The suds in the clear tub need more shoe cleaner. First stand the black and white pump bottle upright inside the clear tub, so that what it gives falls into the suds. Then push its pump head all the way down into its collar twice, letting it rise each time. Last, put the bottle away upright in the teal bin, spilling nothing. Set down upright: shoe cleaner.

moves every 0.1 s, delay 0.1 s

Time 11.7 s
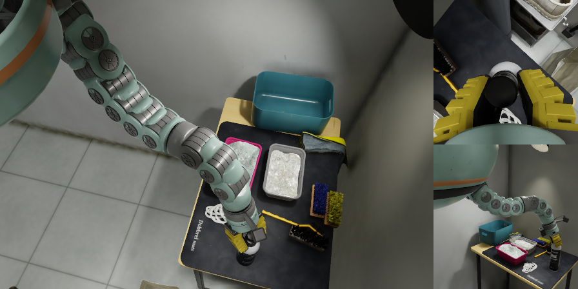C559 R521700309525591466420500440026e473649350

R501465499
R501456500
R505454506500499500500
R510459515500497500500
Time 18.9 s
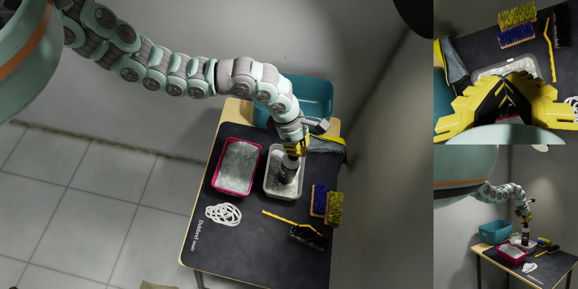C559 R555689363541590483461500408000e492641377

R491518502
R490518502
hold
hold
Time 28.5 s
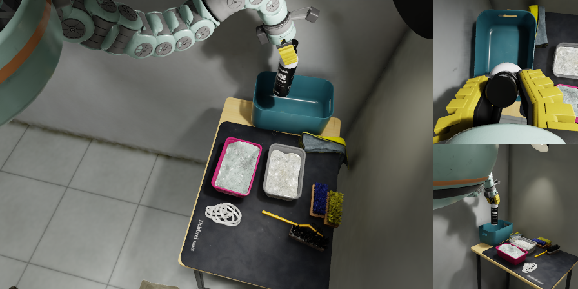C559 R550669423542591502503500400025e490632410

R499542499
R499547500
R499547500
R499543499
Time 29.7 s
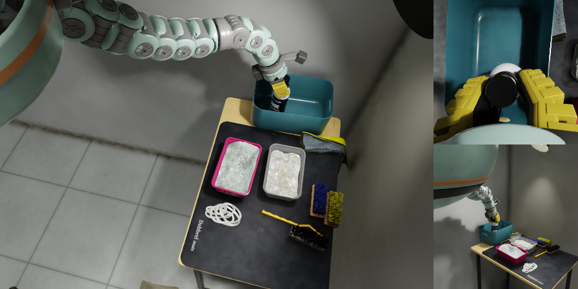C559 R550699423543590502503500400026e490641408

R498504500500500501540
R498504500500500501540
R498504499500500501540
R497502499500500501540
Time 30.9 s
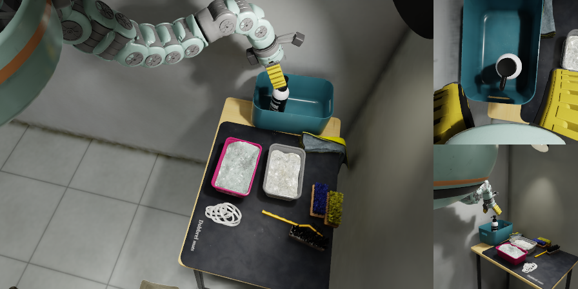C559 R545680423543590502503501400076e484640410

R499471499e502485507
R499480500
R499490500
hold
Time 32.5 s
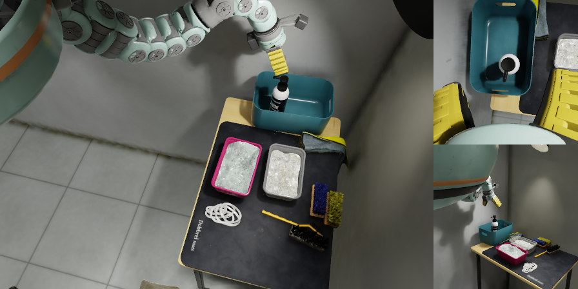C559 R544671423542591501503500400076e485636412

hold
hold
hold
hold
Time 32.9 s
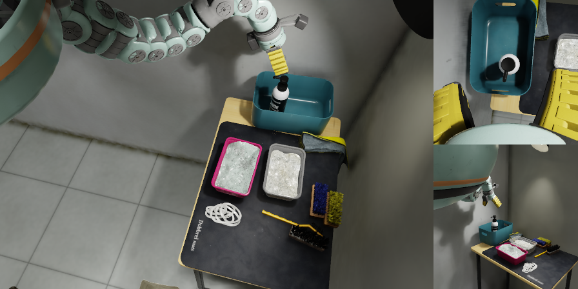C559 R544671423542591501503500400076e485636412

done
